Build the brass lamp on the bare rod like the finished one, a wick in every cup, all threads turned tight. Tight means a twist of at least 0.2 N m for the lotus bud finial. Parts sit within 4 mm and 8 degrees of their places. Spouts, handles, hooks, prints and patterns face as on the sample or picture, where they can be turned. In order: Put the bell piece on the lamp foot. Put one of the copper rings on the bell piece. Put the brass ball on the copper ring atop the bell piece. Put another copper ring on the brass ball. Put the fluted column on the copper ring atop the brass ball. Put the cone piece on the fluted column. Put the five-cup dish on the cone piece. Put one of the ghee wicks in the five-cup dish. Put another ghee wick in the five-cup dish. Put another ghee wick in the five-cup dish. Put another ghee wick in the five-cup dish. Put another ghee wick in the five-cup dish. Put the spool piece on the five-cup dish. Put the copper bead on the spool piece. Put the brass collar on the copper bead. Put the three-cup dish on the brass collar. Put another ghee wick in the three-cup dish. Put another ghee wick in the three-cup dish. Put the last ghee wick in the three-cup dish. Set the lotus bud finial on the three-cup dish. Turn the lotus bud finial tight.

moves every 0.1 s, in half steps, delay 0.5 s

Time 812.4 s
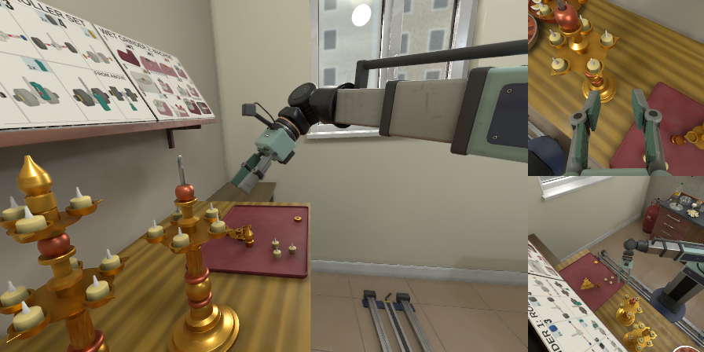C514 R485533378432567469458500591041e537498376

R557570618
R558570620
R558572620
R556570620
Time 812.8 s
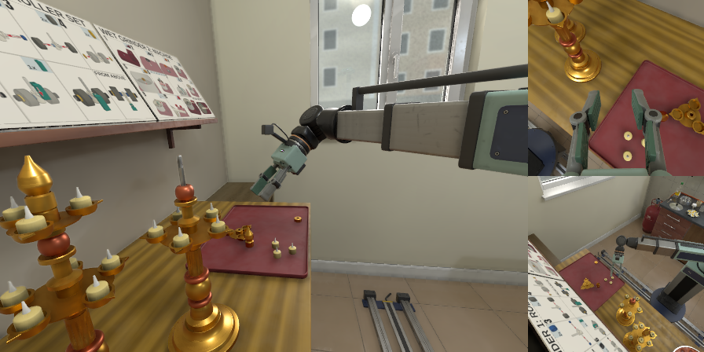C514 R494544397432567469458500591041e544507394

R556572620
R558570622
R558572620
R555568618
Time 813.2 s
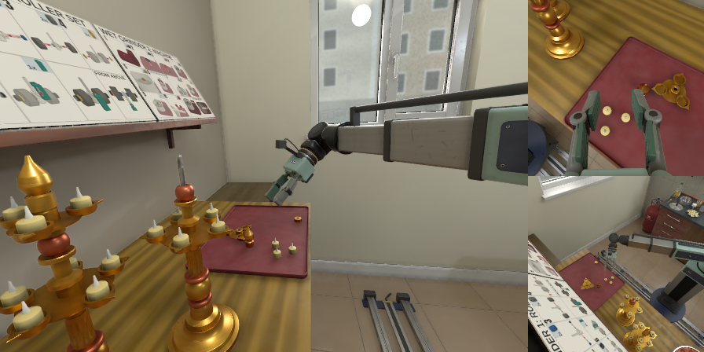C514 R503555416432567469458500591041e551517413

R552566611
R547562600
R541556585
R529544561
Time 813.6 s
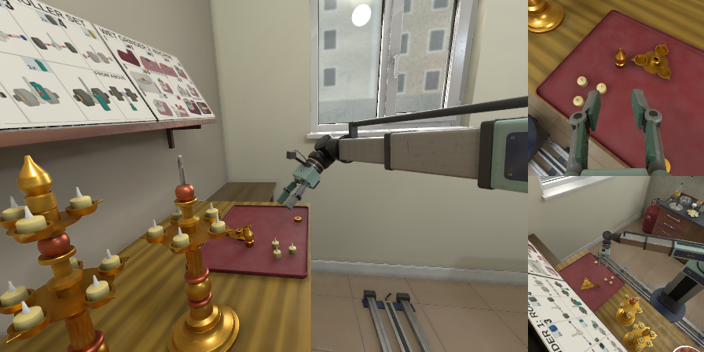C514 R512567436432567469458500591041e559527432

R517532537
R508518517500500500500
hold
hold
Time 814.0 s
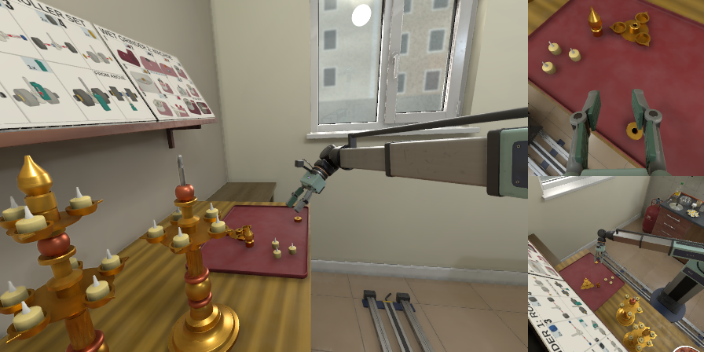C514 R520577454432567469458500591041e565537449

hold
hold
R500510500
R500520500
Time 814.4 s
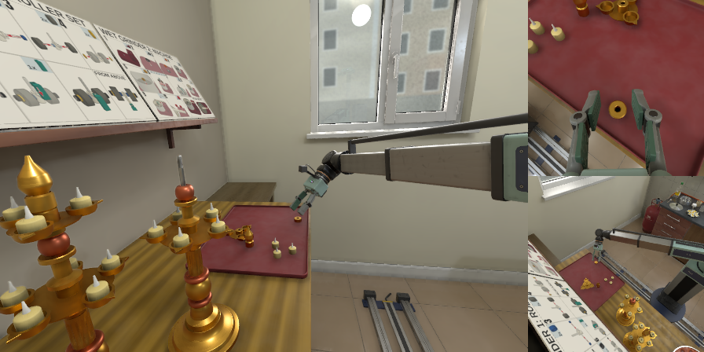C514 R523583460432567469458500591041e567540453

R502534501
R502542501
R502536500
R500526500
hold
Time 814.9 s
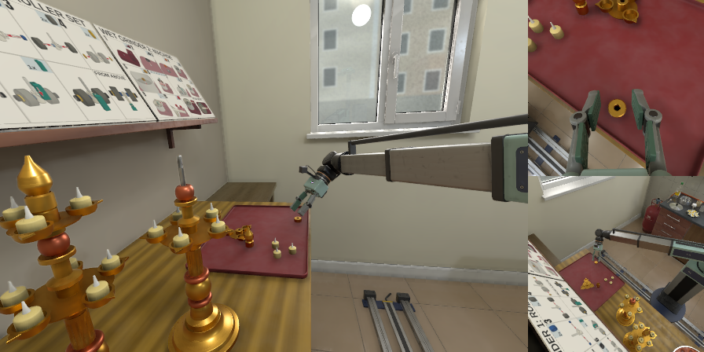C514 R524584460432567469458500591041e567541453

hold
R500502500
R500500500500500500477
hold
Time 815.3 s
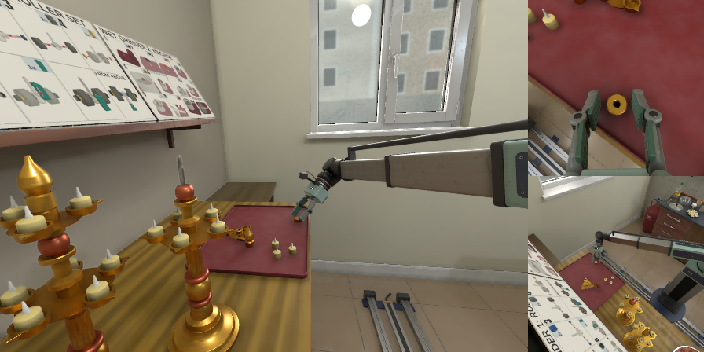C514 R524590460432567469458500591041e567547454

R500500500
hold
hold
hold
hold
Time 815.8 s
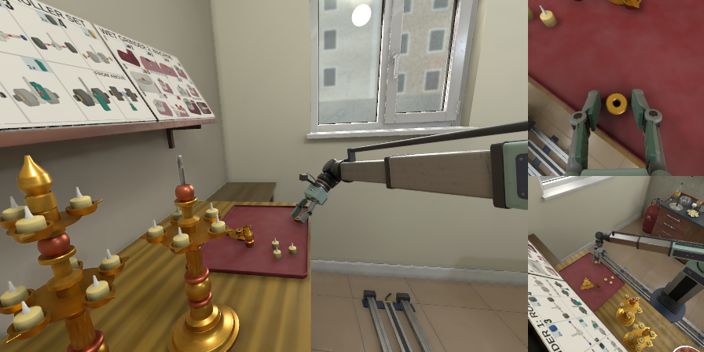C514 R524590460432567469458500591041e567547454

hold
R500492500
R497482497
R492460483
R481440465
R466424438
R455416416
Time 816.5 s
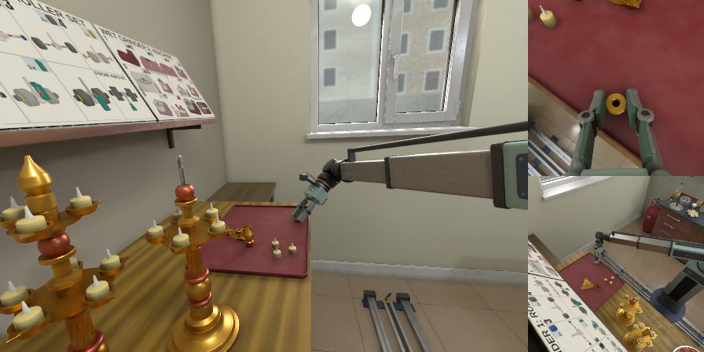C514 R524590460432567469458500591027e567547454

R447414402
R444414394
R444416394
R444416394
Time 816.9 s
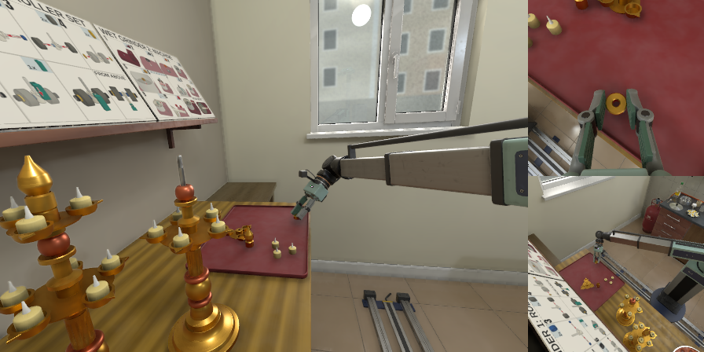C514 R522584457432567469458500591027e565540449

R444416396
R444414394
R443414392
R443414392
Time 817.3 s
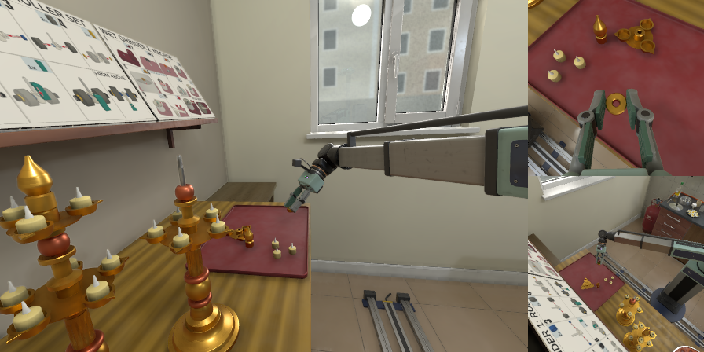C514 R514570441433567469459500591027e558527433

R443414392
R443414392
R441414391
R441414391
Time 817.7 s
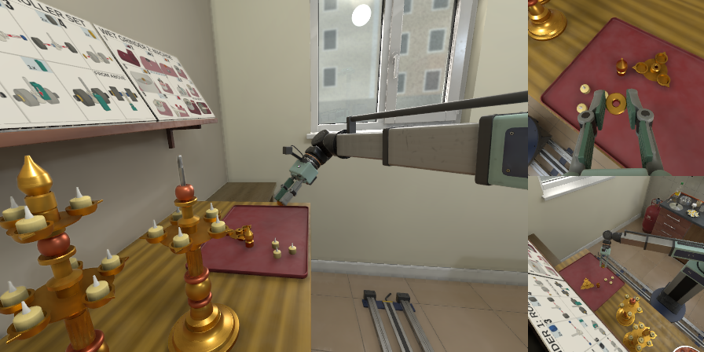C514 R505556424432567469459500591027e550515416

R441412393
R443414392
R443414392
R443414392
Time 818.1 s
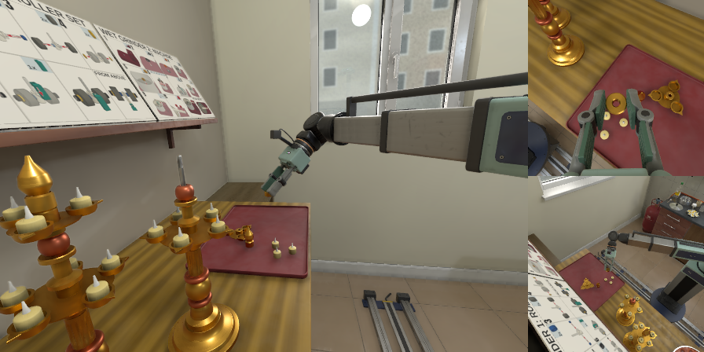C514 R495542407433567469458500591027e543503399

R444416394
R444416394
R444416394
R444416394
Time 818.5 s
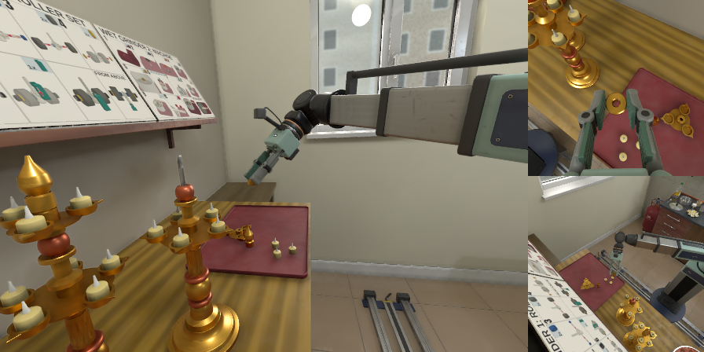C514 R486528389433567469458500591027e535491383

R444420394
R444430396
R450456405
R458482420
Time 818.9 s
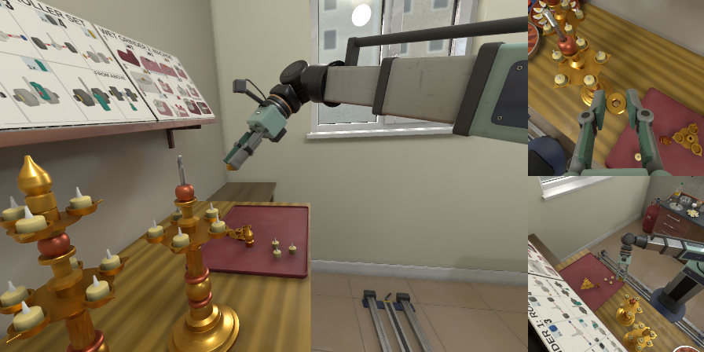C514 R477514372433567469458500591027e528479368

R470500444
R481508465
R490508484500500500500
hold
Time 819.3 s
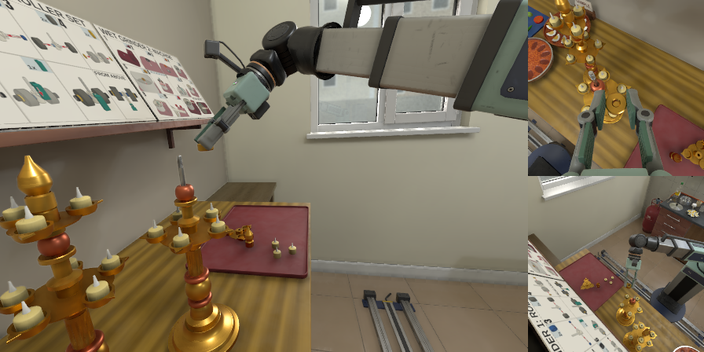C514 R467502355433567469458500591027e521470353

hold
hold
hold
R500506500
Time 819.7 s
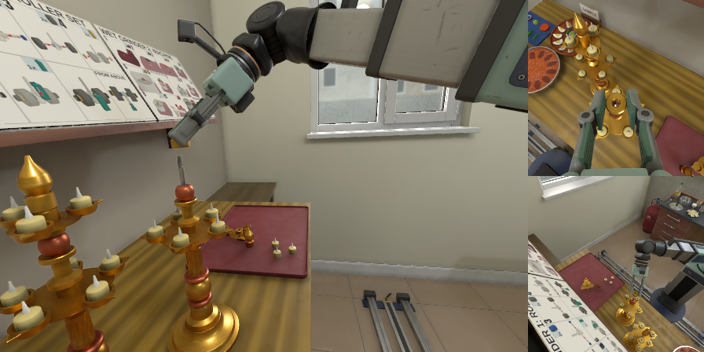C514 R463501346432567469458500591027e518471346

R500510500
R500516500
R502518500
R502516500
R500512500
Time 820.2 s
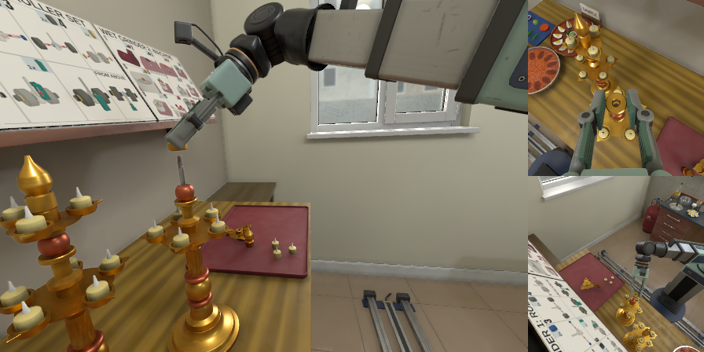C514 R462502345432567469458500591027e518471346

hold
hold
hold
hold
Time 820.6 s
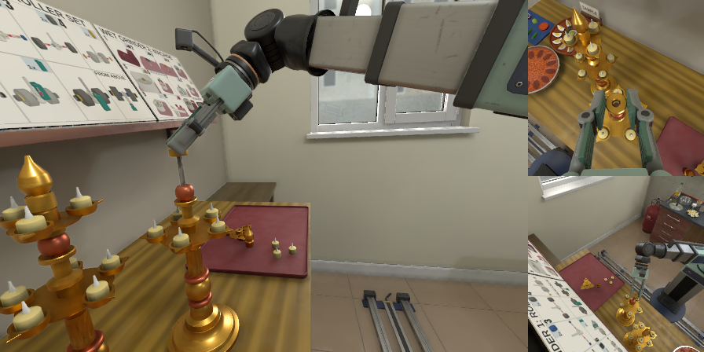C514 R462505345432567469458500591027e518473346

R500510500
R502524500
R502540500
R502552500
R500550500
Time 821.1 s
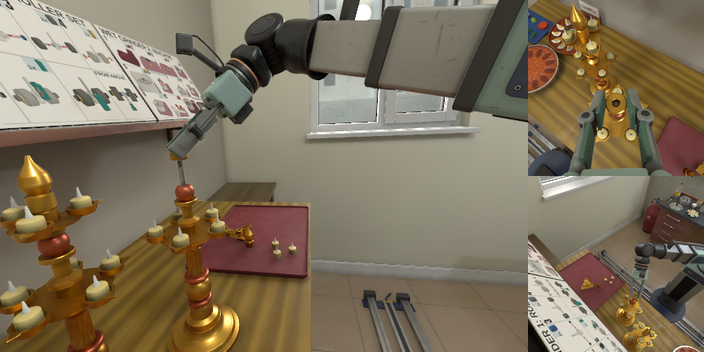C514 R462506345432567469458500591027e518474346

R500542500
R500528500
R500516500
hold
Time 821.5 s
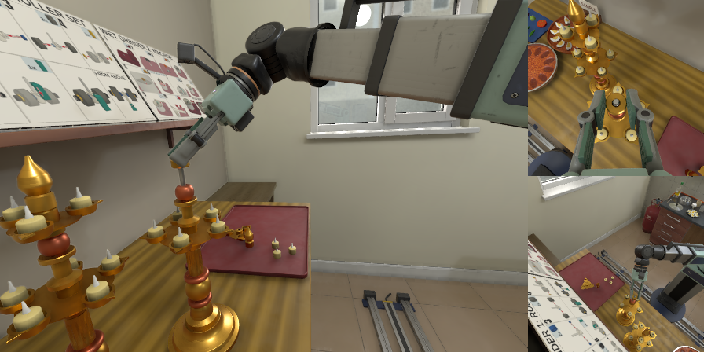C514 R462511345432567469458500591027e519478346

hold
hold
R500500500
hold
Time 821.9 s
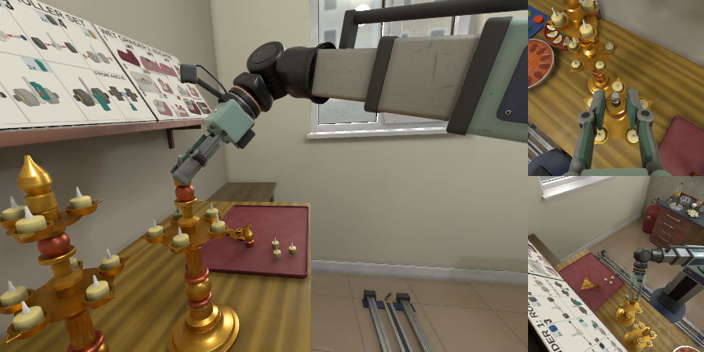C514 R462516345432567469458500591027e519483346

hold
hold
R500500500500500500515
hold
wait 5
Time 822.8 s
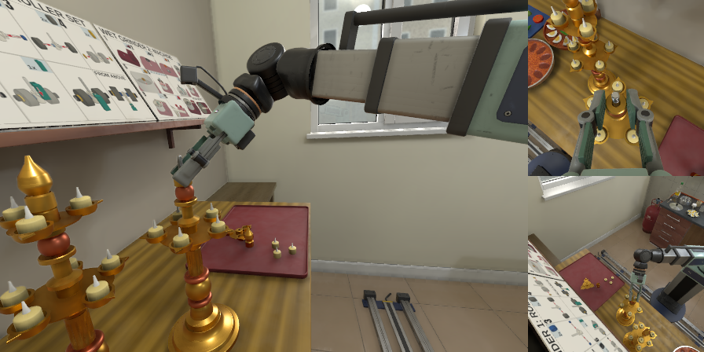C514 R462516345432567469458500591030e519483346

hold
R507496504
R519492510
R536482520
R549478531500500500495
R547490550
R537514569
R520546590
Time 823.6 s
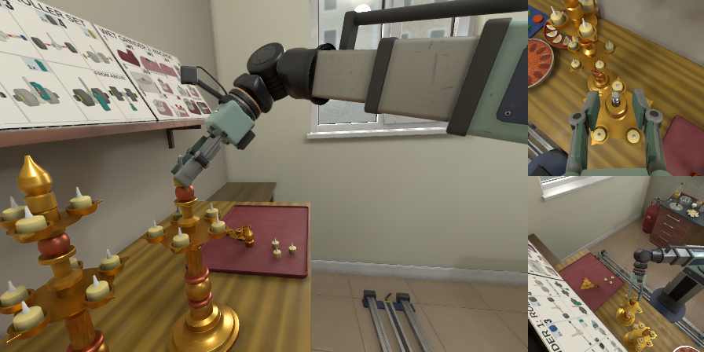C514 R463516346432567469458500591042e519483346

R509570605
R501586613
R498592618
R498594620
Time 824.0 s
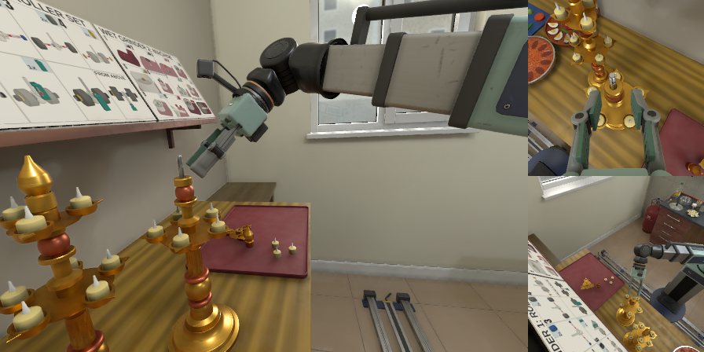C514 R470514351432567469459500591037e525481352

R498594620
R500594617
R497592616
R497592616
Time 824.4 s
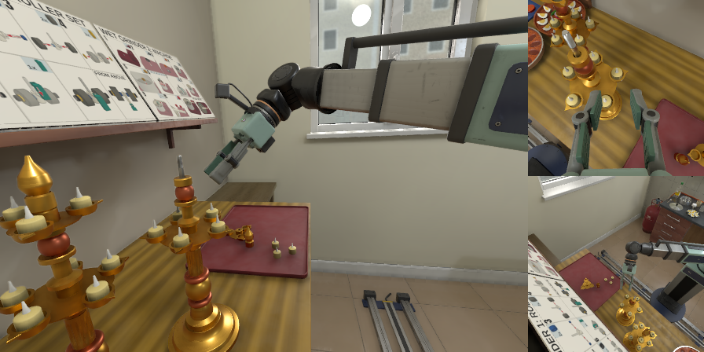C514 R471525368432567469458500591037e525491368

R498592618
R498594618
R498594618
R498594620
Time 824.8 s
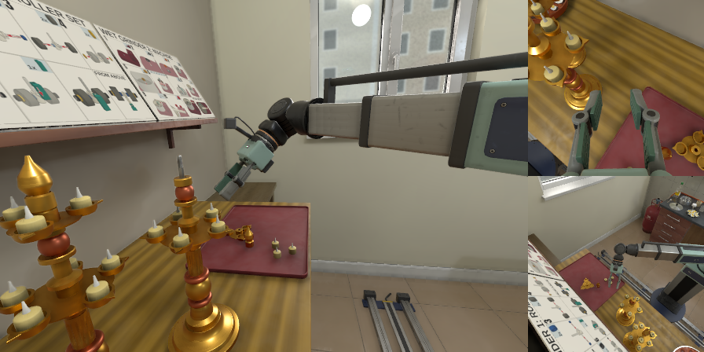C514 R471540387432566469458500591037e523504386

R498594618
R498590618
R498584612
R498574601
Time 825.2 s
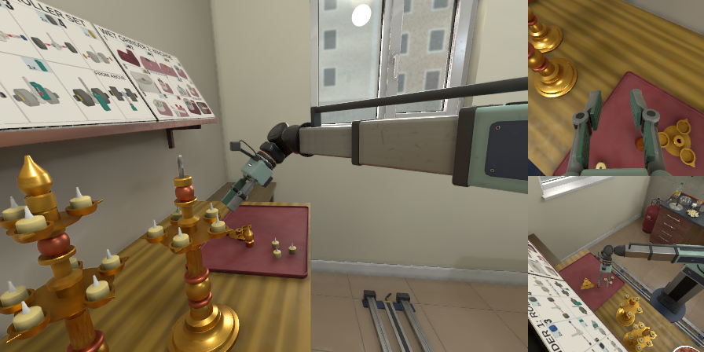C514 R470555406432567469458500591037e522517405

R499564589
R499548564
R499534539
R500518518
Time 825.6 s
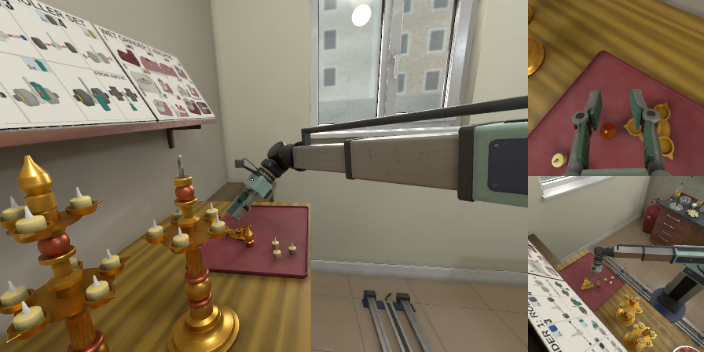C514 R470570425432567469458500591037e520530423

hold
hold
hold
R500500500
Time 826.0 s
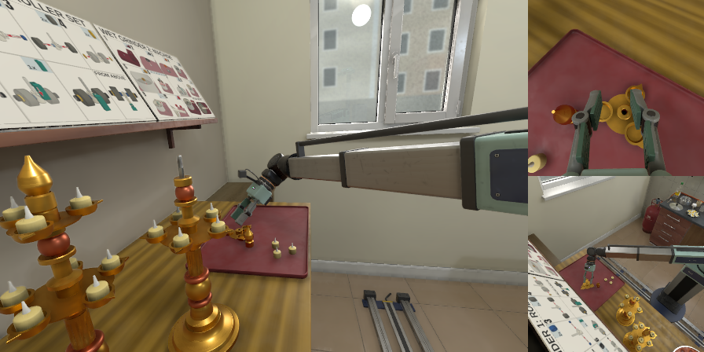C514 R470580439432567469458500591037e519538435

hold
R500506500
R500514500
R500524498
R500532498
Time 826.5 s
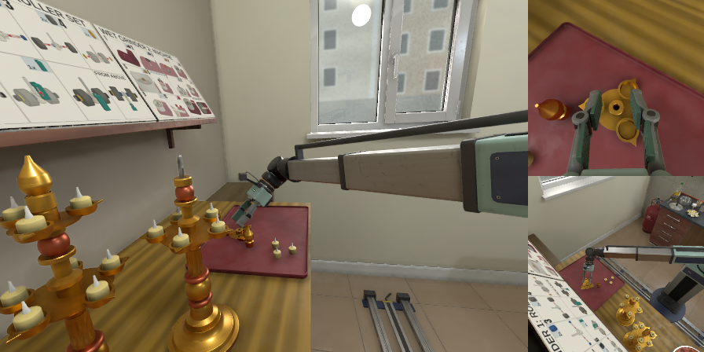C514 R470581440432567469459500591037e519539436

R500532498
R500524500
R500514500
hold
hold
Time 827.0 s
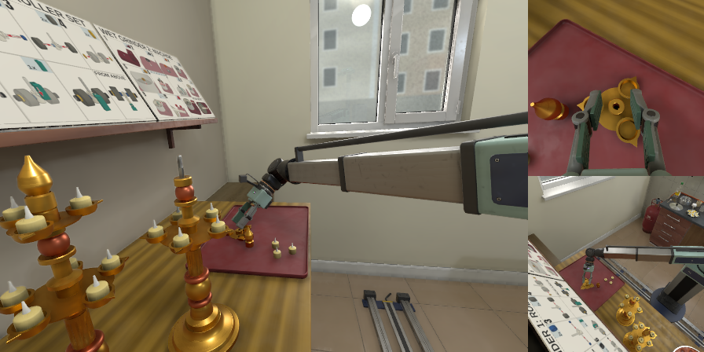C514 R470584440432567469459500591037e519542436

R500502500500500500476
hold
hold
hold
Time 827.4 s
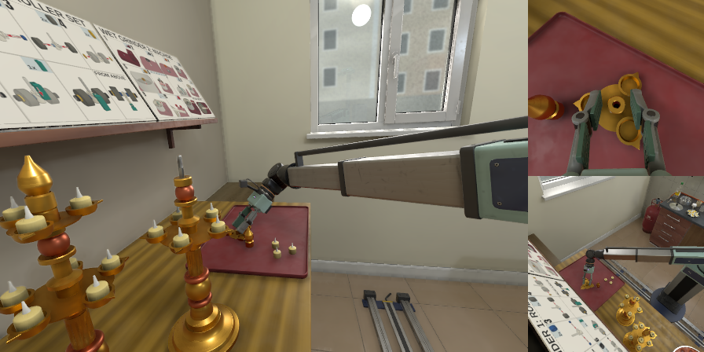C514 R470588440432567469459500591037e519545436

hold
hold
hold
hold
R500490500
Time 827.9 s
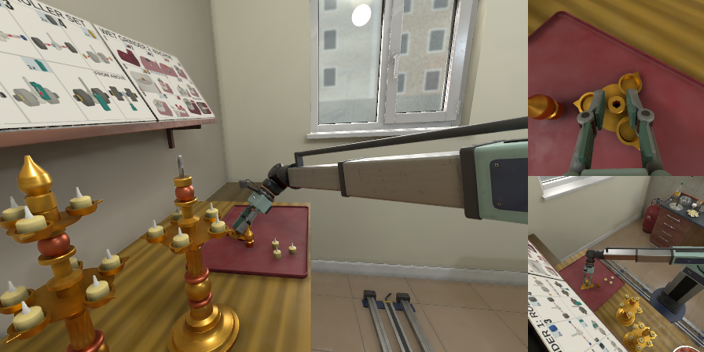C514 R470588440432567469459500591024e519545436

R500478500
R500450500
R501424498
R500404492
R500392482
R498390457500498500500
R495390435
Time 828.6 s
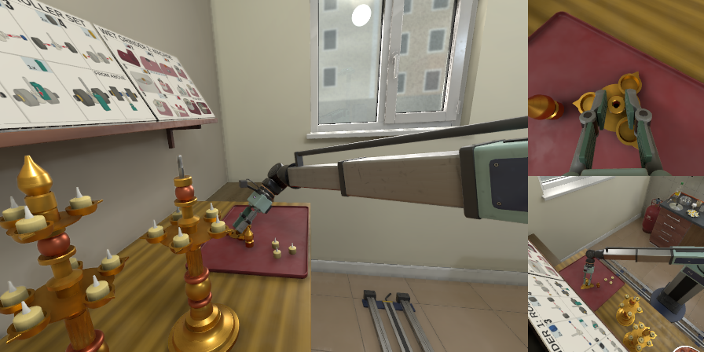C514 R470586440432567469459500591024e519542436

R493394413500496500500
R492394399
R493396395498496500500
R492396391498496500500
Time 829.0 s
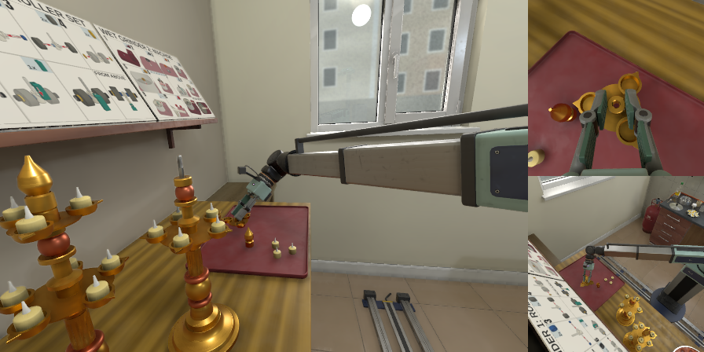C514 R470571439432567469459500591024e519528433

R492396391498494500500
R492396391
R493398393500496502500
R491398393500496502500
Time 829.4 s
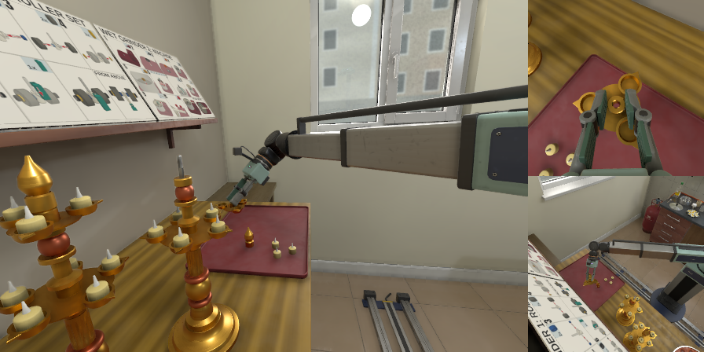C514 R468554425433567468457500590024e519513419

R491400395500496502500
R491398393498496500500
R493398393498496500500
R492396391498496500500
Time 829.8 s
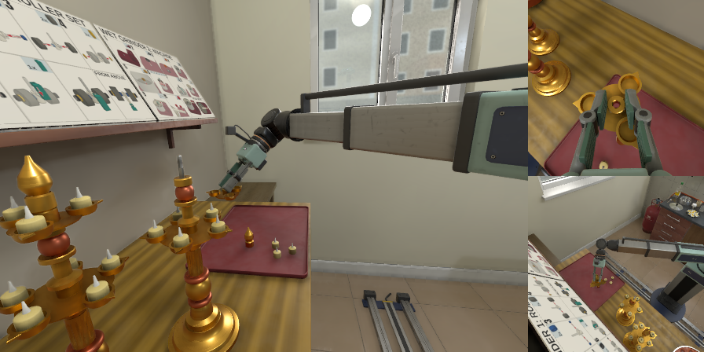C514 R467537407434567466455500589024e518498403

R492396391500496500500
R492396391500494500500
R492396391
R492398391499496502500
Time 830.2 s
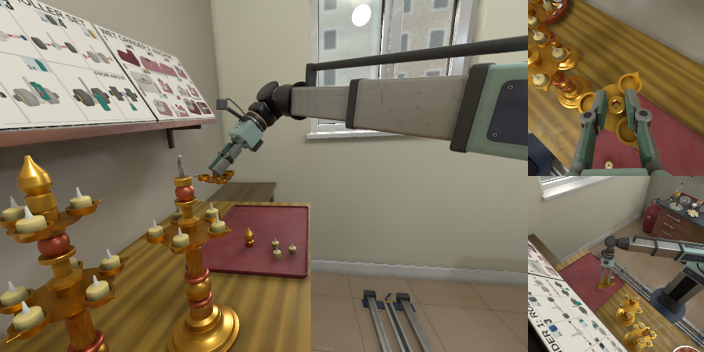C514 R466521390435567465453500588024e517484388

R493408393499496502500
R492424397
R492462409
R494500423500498500500
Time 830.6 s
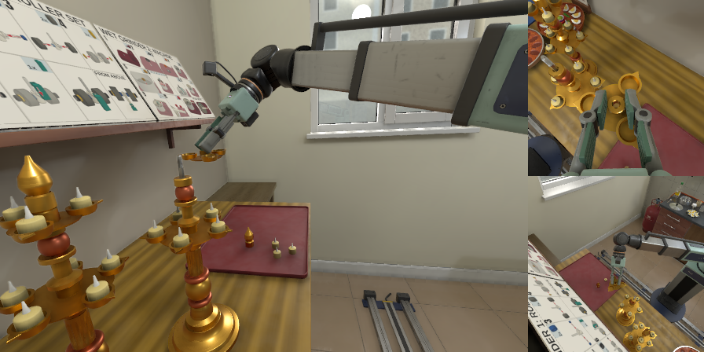C514 R464504372436568464451500587024e516470372

R497536443
R497554464
R499550480
R500536492
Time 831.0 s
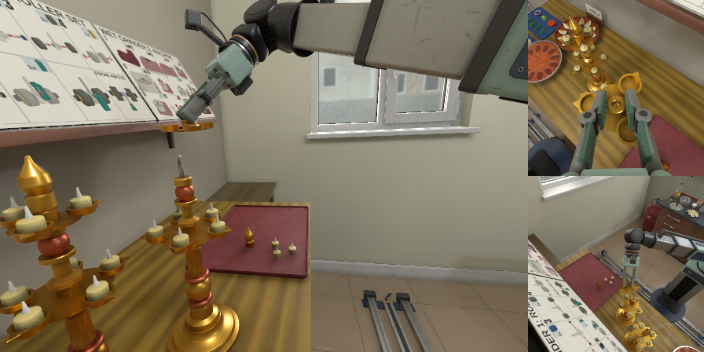C514 R463490355436567462449500586024e515460358

R501520498
hold
hold
hold
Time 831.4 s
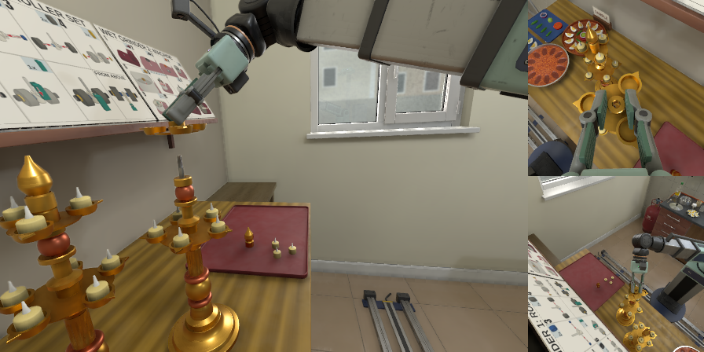C514 R462495346436567462449500586024e516466351

hold
R500504500
R500510500
R500514500
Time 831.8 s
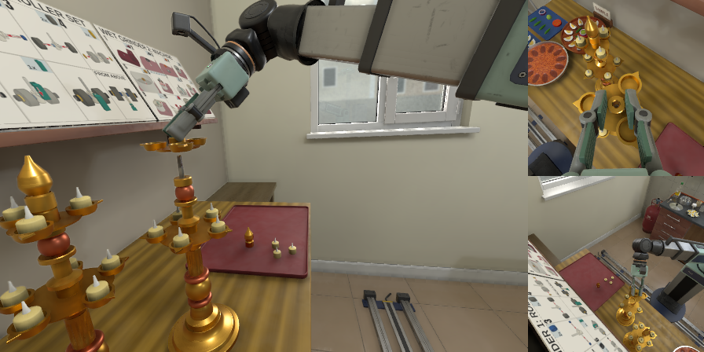C514 R462499345436567462449500586024e516468350

R500516500
R502514500
R502512500
hold
R500502500
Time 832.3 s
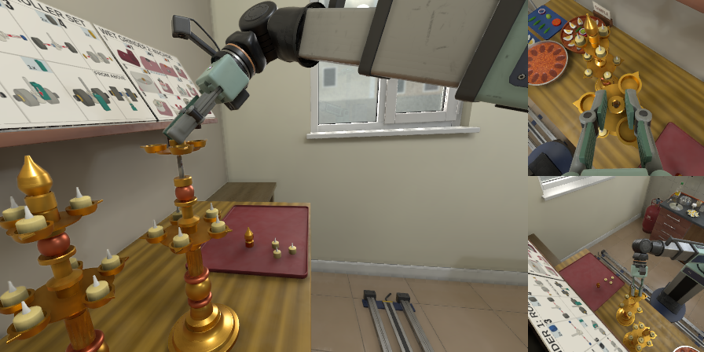C514 R462501345436567462449500586024e516469350

hold
hold
R500506500
R502514500
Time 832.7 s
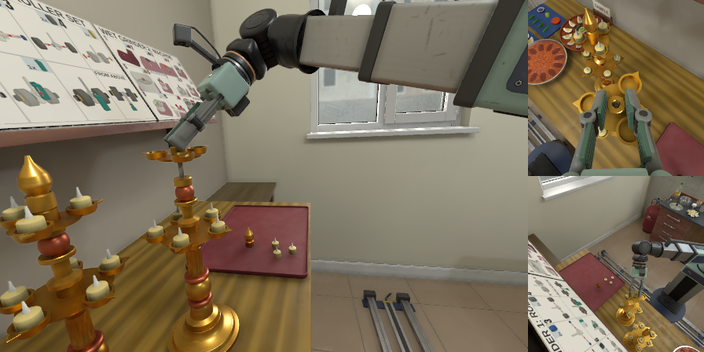C514 R462503345436567462449500586024e516471350

R502526500
R502534500
R500532500
R500528500
R500518500
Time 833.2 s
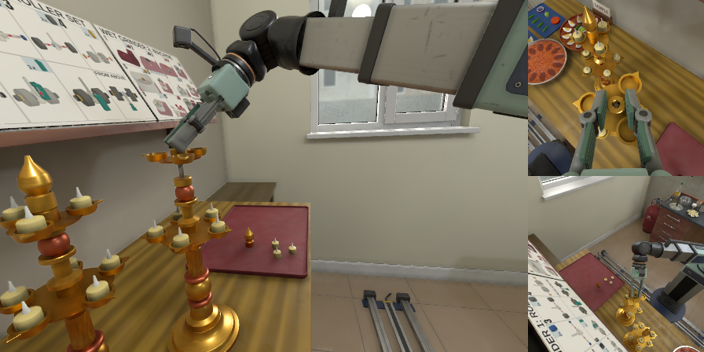C514 R462504345436567462449500586024e516472350

hold
hold
hold
R502500500
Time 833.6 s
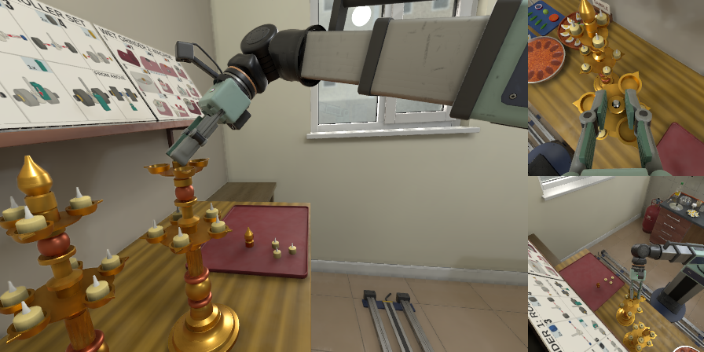C514 R462509345436567462449500586024e516477350

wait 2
R500502502
R500506502
R500510500
R500498500
hold
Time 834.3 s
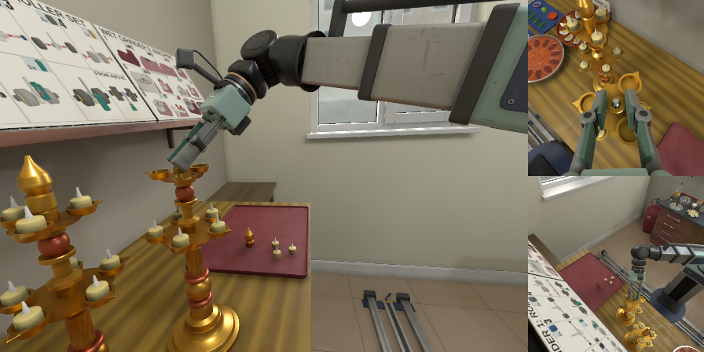C514 R462511345436567462449500586024e516478350

hold
hold
hold
hold
R500500500500500500514
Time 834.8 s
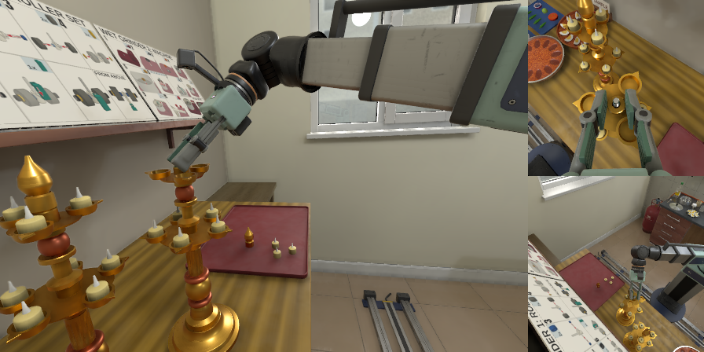C514 R462511345436567462449500586024e516478350

hold
hold
hold
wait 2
R507492504
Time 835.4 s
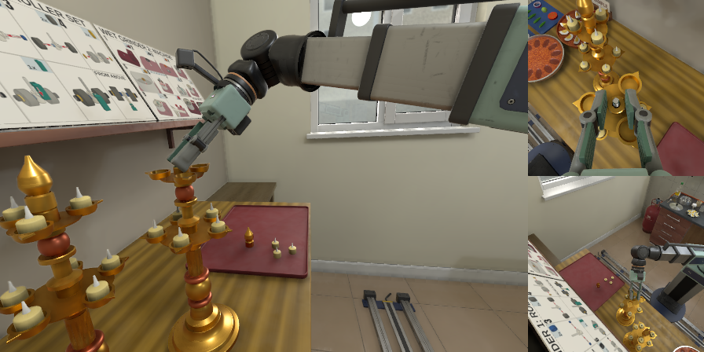C514 R462510345436567462449500586026e516478350

R517484510
R531468517
R543456526
R560454537
R573464548500500500496
R580494557
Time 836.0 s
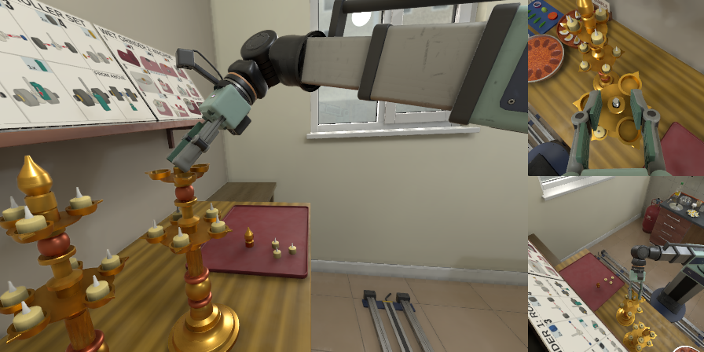C514 R463510346436567462449500586038e517477350

R577526564
R568564568
R559592572
R553610574
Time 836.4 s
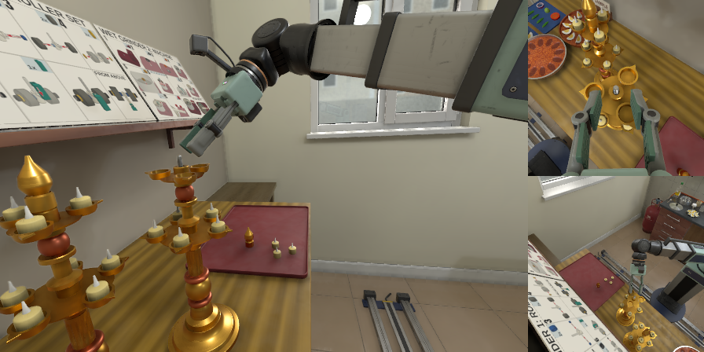C514 R470504350436567462449500586038e524471355

R549616577500502500500
R549618575
R547616573
R547616573
